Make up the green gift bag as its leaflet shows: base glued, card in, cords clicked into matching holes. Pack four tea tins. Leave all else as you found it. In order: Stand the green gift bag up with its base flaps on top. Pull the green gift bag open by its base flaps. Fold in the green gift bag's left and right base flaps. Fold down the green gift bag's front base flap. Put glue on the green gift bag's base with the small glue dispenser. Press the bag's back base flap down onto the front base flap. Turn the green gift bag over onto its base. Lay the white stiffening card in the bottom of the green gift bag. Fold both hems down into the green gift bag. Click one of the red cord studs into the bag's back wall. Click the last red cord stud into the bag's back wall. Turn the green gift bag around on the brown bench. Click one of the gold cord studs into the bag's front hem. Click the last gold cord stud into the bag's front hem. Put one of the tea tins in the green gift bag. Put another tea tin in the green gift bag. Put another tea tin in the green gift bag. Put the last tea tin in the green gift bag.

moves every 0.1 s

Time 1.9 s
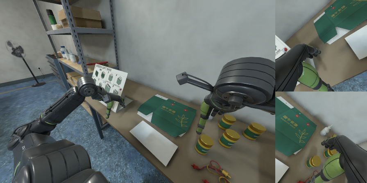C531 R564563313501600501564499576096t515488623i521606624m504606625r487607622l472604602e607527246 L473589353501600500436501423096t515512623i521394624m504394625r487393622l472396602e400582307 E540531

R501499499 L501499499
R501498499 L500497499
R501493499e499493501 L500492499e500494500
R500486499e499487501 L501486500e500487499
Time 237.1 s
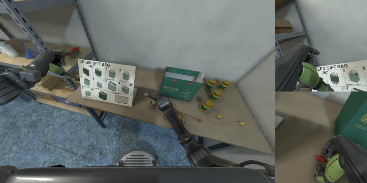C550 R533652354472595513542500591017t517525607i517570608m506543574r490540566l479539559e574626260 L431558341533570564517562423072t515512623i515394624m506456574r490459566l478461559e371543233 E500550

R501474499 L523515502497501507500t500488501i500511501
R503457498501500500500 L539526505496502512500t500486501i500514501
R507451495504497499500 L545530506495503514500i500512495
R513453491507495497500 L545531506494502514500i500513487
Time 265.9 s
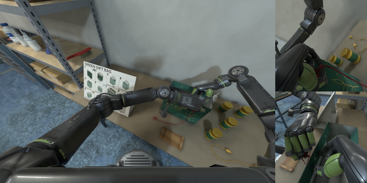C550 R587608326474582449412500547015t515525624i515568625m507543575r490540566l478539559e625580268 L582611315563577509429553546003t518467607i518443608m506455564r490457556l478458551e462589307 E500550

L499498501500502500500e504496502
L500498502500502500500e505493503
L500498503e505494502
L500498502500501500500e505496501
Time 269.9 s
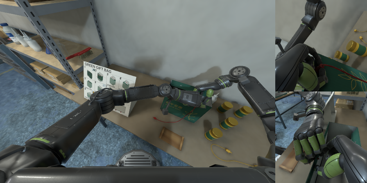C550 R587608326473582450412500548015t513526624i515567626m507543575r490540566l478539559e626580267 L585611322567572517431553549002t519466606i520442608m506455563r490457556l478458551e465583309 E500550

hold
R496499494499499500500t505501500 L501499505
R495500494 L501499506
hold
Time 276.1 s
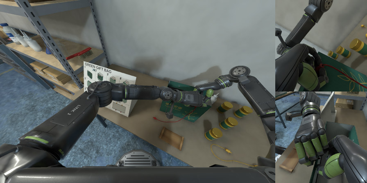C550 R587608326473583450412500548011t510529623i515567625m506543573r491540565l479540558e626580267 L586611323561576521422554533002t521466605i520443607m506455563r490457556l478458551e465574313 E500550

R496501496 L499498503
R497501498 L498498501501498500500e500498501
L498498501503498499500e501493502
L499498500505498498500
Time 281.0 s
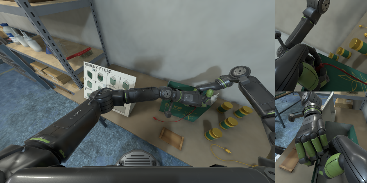C550 R587608326473583451413501549011t509530623i515568625m506543573r491540565l479540558e626580266 L586611323564574522425553540002t523466605i520443606m506455563r490457556l478458551e464582310 E500550

L501498512
R494502490t507499501i501497500m500500499
Rt507501501i501495500m500500498r499501498l500500499
Rt507502501i501493499m500500497r499500497l500500498
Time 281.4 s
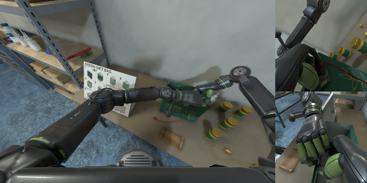C550 R587608326473583451413500549011t509530623i515568625m506543572r490540564l479540558e627580266 L586611324564574522425553539002t525465604i520443607m506455563r490457556l478458551e465582310 E500550

Rt507501501i501495499m500500497
R494502492t507500501i501497499m500500497r500501498l500500498 L500497509
R496502496t507499501r500501499 L499497506
R498502500t507498501i501498500m500501500r500501500 L498497503500499499500
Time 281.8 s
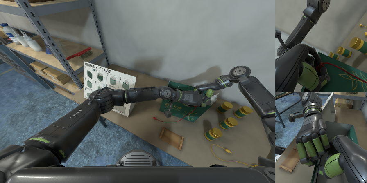C550 R587608326473583451412500548011t509530623i515568625m507543569r490541561l479540556e626580267 L586611324564574523425553539002t524465604i520442607m506455563r490457556l478458551e464582310 E500550

R500502503t506498501m500500502r500500501l500500501 L497498500
R501501505r500500502 L497498497
R500500503m500500502l501500502 L497498496
R499499501t501497500i500501500m500500502r500500502l500500502 Lt499494498i501509495
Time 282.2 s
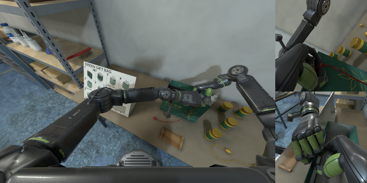C550 R588609328473582449412500547012t515528624i516566625m507543571r490541563l478540557e624581269 L585611323564573523425554539002t520465605i519442609m506455563r490457556l478458551e463582310 E500550

Rm500500502r500500502 Lt499497499i500507496l500500499
Rt500498500m500500502r500500502l500500502 Li500506497
Rm500500502 Lt500497499l501500500
Rr500499501 Lm500500501l500500501
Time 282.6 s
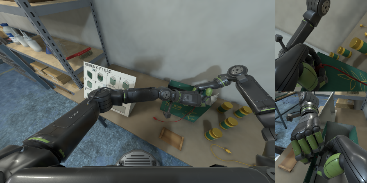C550 R588609328473582449412500547015t515526624i516568625m507543573r490541565l478540559e624581270 L585611323564573523425554539003t520466605i518442609m506455563r490457556l478458551e463582310 E500550

Rl501499501
R498499498498499501500 L499499498499501501500
R498498497496499502500 L499500497498502501500
R498498497495499502500 L498500497497502501500
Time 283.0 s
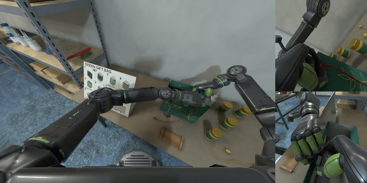C550 R587609328472580447411500546015t515525624i516568625m507543574r490540566l479539560e624581271 L585611323564574521425554539003t520466606i518442609m506455564r490457556l478458551e464583310 E500550

R498499498495498502500 L498500497497502501500
R497499498496498502500 L499500497498503501500
R497499497496499502500 L499500497498503502500
R498498497495498502500 L499500497498502502500
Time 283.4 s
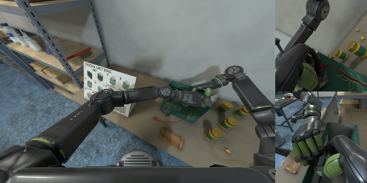C550 R587609327471575441410500544015t515525624i516567625m507543574r490540566l479539560e622582273 L585612322563576515426554540003t520466606i518442609m506455564r490457556l478458551e465584309 E500550

R498498498496498502500i499500500e497498506 L499499497498502501500
R498498498498499501500
R499499498
hold
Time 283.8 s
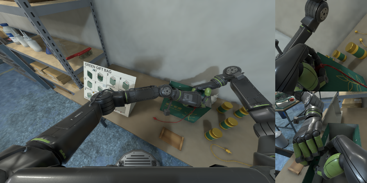C550 R586608326470572437410500543015t515525624i515568625m507543574r490540566l479539560e621582274 L585612321562577512426554540003t520466606i518442609m506455564r490457556l478458551e465584309 E500550

hold
hold
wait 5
L499499499
R498498498
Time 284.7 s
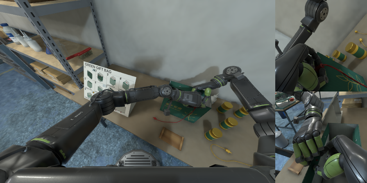C550 R586608326471572437410500543015t515525624i515568625m507543574r490540566l479539560e621582274 L585612321562577512426554540003t520466606i518442609m506455564r490457556l478458551e465584309 E500550

R498498497 L499499500
R498499497 Ll501500500
L499499500t500495498i501506496
L500499501t501494498i502507495m500500499
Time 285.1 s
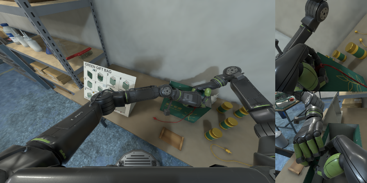C550 R586608326470572437410500543015t515526624i515568625m507543574r490540566l479539560e622582274 L585612321562577512426554540003t520466605i518442609m506455563r490457556l478458551e465585309 E500550

R498499497i501500500 Lt501493498i502508495
L499499502t501492497i502509495
R498499497t501501501 L499499502i501510495
L500499503t500492497
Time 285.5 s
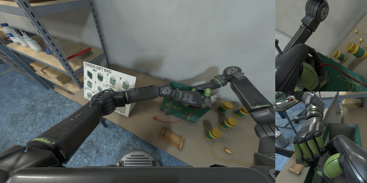C550 R586608326470572437410500543015t514526624i515568625m507543574r490540566l479539560e622582274 L585612321562577512426554541002t522465605i519442608m506455562r490457556l478458551e466585308 E500550

hold
hold
hold
R497499496t503500500
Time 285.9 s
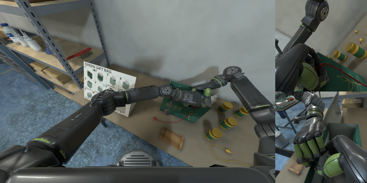C550 R586608326471572437410500543014t514526625i515568625m507543574r490540566l479539560e622582274 L586612321562577512426554541002t522465605i518443608m506455562r490457556l478458551e466585308 E500550

L499499504
R497499496 L500499504500499500500
R497499495t504500499 L500499505
hold
